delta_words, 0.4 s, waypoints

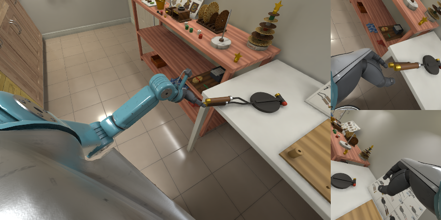R 524 231 205, 21 87 45, 37 -50 79, 12, tips 15 28 124, 15 67 126, 6 44 74. L 151 454 386, 85 48 -22, 11 -57 -82, 24, tips 15 -20 125, 15 -74 125, 6 -43 74. Base. Head 38 52. Camera 521, 0 79 61, 100 0 0

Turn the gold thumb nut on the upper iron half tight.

R right 0 open 1t500500501i501500500m500500500 L right 17 down 1 away 14 tipnear 1 close 5t500496500i500503500m500500500 B500500500 E500500
